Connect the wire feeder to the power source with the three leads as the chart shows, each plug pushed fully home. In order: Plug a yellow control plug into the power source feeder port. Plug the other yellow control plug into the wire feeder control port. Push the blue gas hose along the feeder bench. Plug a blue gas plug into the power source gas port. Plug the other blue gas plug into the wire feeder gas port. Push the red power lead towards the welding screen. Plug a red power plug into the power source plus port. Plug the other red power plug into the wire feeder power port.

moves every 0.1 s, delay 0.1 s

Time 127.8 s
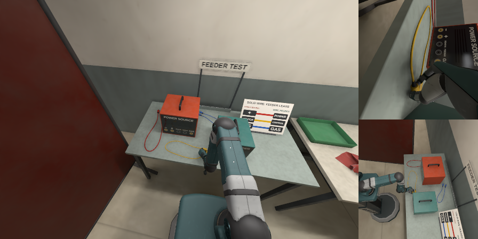C547 R554734370554569548433500575008t515531625i515564626m506544568e548607335

hold
R500495500t500508498i501493498
R499490501t501517494i502483494
R498484501t503528489i505473489m500500499
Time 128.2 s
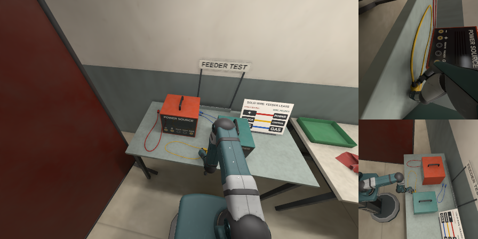C547 R554732370554569549433500574008t515532625i515564625m506544568e548605334

R498479501500499500500t503532486i506469486m500500497
R495473503499498499500
R490469505498496498500m500500497
R479470512494492495500m500501497
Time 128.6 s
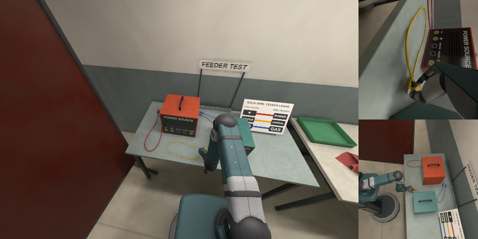C547 R552723371553569549431501573006t515533624i515563625m506544566e546593332

R468475519490487492500
R461482522488483490500
R458488522487482489500
R456491523487482489500
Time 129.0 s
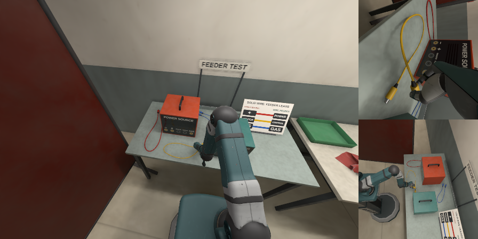C547 R539713379552569550420520556006t515533624i515563625m507545563e536580326

R456493523487482490500
R455496524487482489500
R455497524488481489500
R456502526488482490500
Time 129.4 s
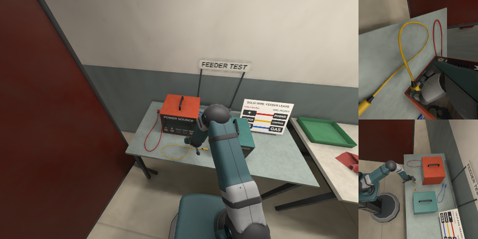C547 R521711389549571551413541527006t515533624i515563625m507545563e527579324

R460508526489484491500
R474515521493490494500
R488521515497496497500
R497521510
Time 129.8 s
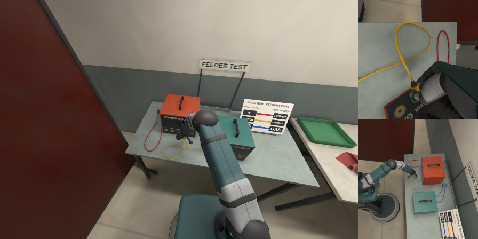C547 R509716399548572551415553504006t515533624i515563625m507545563e522590327

R500517507
R500510504
hold
hold
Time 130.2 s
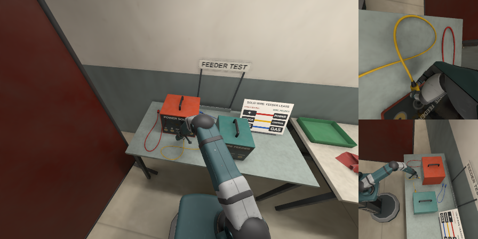C547 R508722402548572550416553504006t515533624i515563625m507545563e521595329

hold
hold
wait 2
R501499504498502500500t504534484i507466483
R502499509497504501500t504536482i507464481
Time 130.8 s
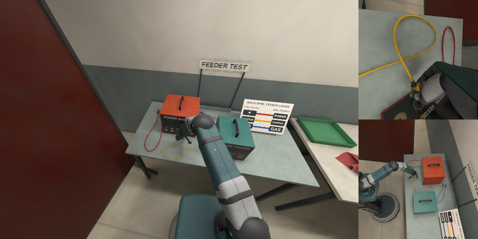C547 R508722402548572550415553504006t515533624i515563625m507545563e521595329

R502499510497505501500t504537481
R502499509497504501500
R501499507498502500500i507463480
R501499506
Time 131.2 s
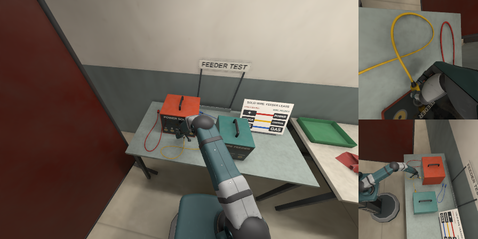C547 R509722406550575544415553507005t513534624i516563625m507545563e522598330

R501499505
R501499505t508536481
R501500505
R501500506
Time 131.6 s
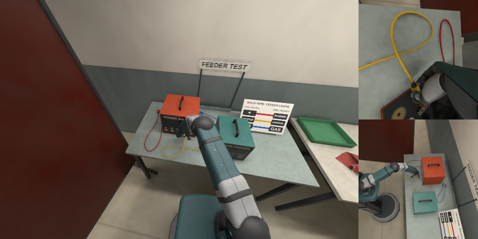C547 R509721408550575544415553507006t514534624i516563625m507545563e523599331

hold
hold
hold
hold
hold
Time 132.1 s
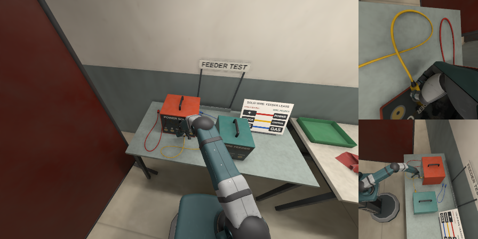C547 R510721409550575544416553507005t515534624i516563625m507545563e523600331

R500500502
R500500504
R500500506
R501499509
R501499511
R502498511501500500500
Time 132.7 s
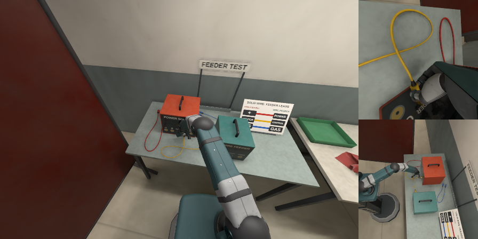C547 R510721410551575543416553506005t517534624i516563625m507545563e523601331

R502498510
R502498509
hold
hold
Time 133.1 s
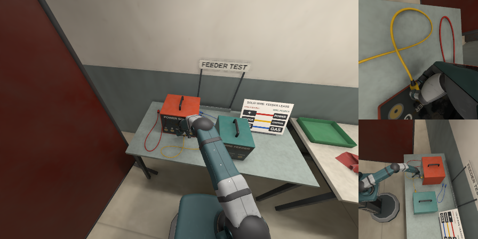C547 R510721412551575543416554506005t518534624i516563625m507545563e523602332

R501499504
R501500500
R501500498
R501500497
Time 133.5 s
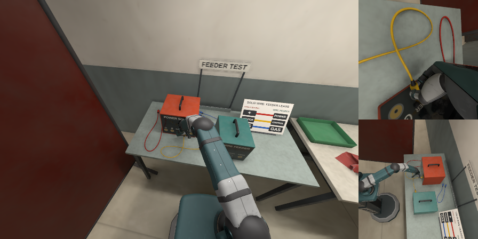C547 R510721411550575544416553506005t517534624i516564625m507545563e523601331

hold
hold
Rt504528488i505471488
R501500500t501510497i501490497
Rt500499500i500501500
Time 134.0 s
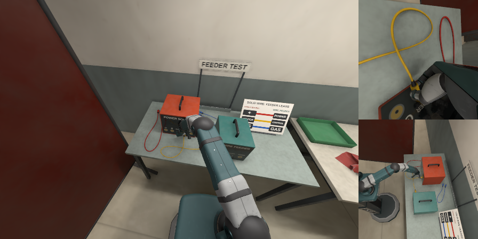C547 R510721410550574544416553507006t516534624i515564625m507545563e523601331

Rt500497500i500503500
Rt500495500i500505500
R500499499t500490500i500508500m500498503
R497494496500499500500m500498507
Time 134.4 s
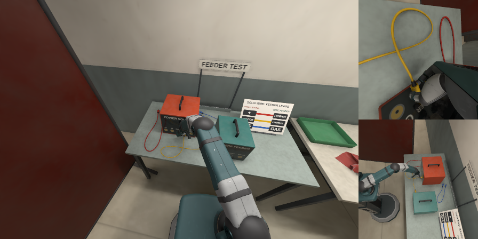C547 R510721410550574544416553507014t515528624i515569626m507545563e523601331

R493489493t500494500i500501500m500499509
R490484490500498500500t500499500
R489478488500497500500m500501505
R487470486500497500500
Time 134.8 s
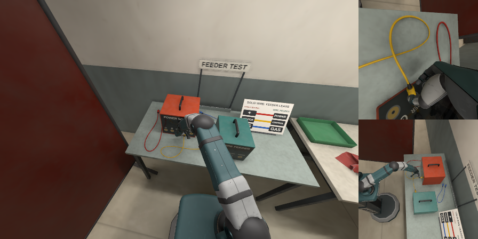C547 R506715406549574546415553504019t515523624i515571626m507543572e521593328

R488464484
R497466483500506503500
R509472484500515507500
R518482487500521509500
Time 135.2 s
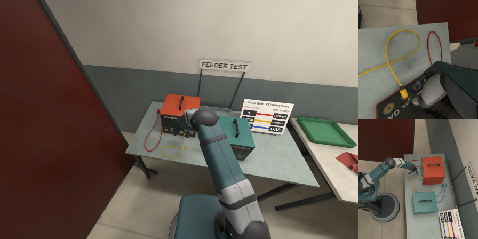C547 R504701399549577542413549512019t515523624i515571626m507544574e522579322

R522490489500524510500
R524495490500525511500
R524496491501525511500
R525498492501524511500
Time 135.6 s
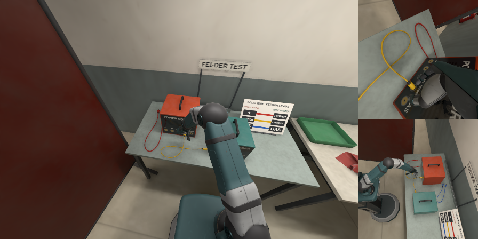C547 R514698394548584525417535543019t515523624i515571626m507544574e527572320

R526499492501524511500
R526499492501524511500
R526499492502524511500
R526500492502524512500
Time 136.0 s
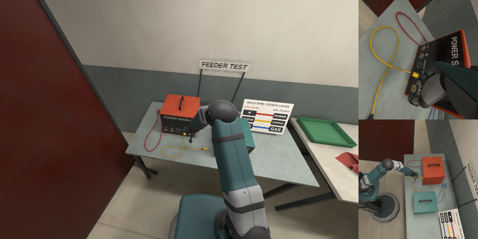C547 R524698390540591511433521571019t515523624i515571626m507544574e533569319

R526500492502524512500
R527501491502523512500
R528503491502523512500
R529506490503523512500
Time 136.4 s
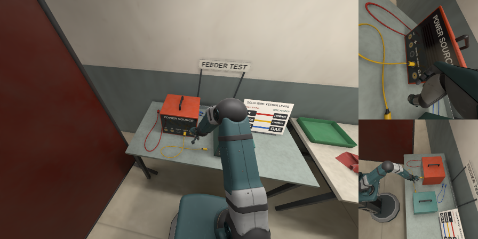C547 R534699386525597503459508591019t515523624i515571626m507544574e539567318

R529509490503523511500
R529518489502519509500
R527526490502514506500
R521529492501509503500
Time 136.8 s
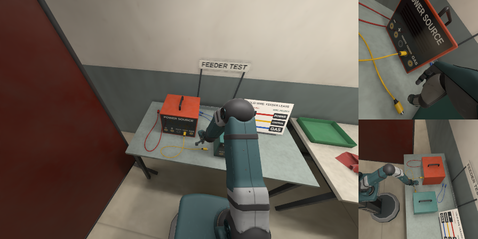C547 R545706381512599501486501599019t515523624i515571626m507544574e546571321

R515525494
R508514497500501500500
R504505499
hold
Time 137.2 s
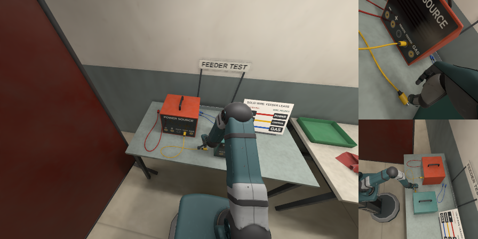C547 R549713380511599501490500599019t515523624i515571626m507544574e548576324

R501500499500500500500
R501501500
R503508501500503502500
R505516501500507504500
R507522501500509506500
